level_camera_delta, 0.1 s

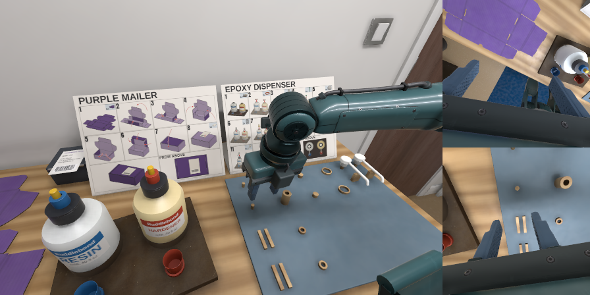R 96 351 307, -6 99 15, 95 0 32, 47. L -542 64 133, 0 100 0, 88 0 47, 110. Base. Head -19 36. Camera 487, 0 59 80, 100 0 0

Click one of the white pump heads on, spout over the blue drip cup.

R546506527498502499500 L500500500 E501500
